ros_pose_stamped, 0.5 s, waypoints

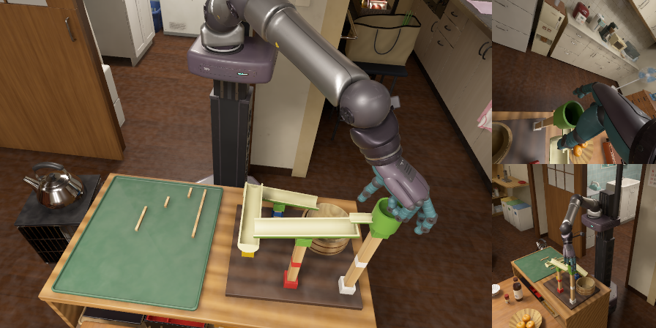R 639 475 361, 0 -1 -100, 42 91 -1, 96, tips 15 -10 123, 24 104 125, 6 105 126, -10 40 66, -21 39 60. Base. Camera 1071 245 853, -71 -10 -70, -18 98 4
pose: {position: {x: 0.6394, y: 0.4750, z: 0.3608}, orientation: {x: -0.213, y: -0.977, z: 0.003, w: 0.000}}
gripper: {position: 0.0960}
thumb: {thumb_x: 0.0146, thumb_y: -0.0102, thumb_z: 0.1233}
index: {index_x: 0.0241, index_y: 0.1038, index_z: 0.1249}
middle: {middle_x: 0.0064, middle_y: 0.1048, middle_z: 0.1257}
ring: {ring_x: -0.0100, ring_y: 0.0400, ring_z: 0.0659}
little: {little_x: -0.0215, little_y: 0.0386, little_z: 0.0595}
base: {forward: 0.0000, left: 0.0000, turn_left: 0.000}

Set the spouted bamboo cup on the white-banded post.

pose: {position: {x: 0.6262, y: 0.4655, z: 0.4055}, orientation: {x: -0.213, y: -0.977, z: 0.003, w: 0.001}}
thumb: {thumb_x: 0.0146, thumb_y: -0.0103, thumb_z: 0.1233}
index: {index_x: 0.0241, index_y: 0.1037, index_z: 0.1249}
middle: {middle_x: 0.0067, middle_y: 0.1048, middle_z: 0.1257}
ring: {ring_x: -0.0100, ring_y: 0.0400, ring_z: 0.0660}
little: {little_x: -0.0212, little_y: 0.0386, little_z: 0.0597}
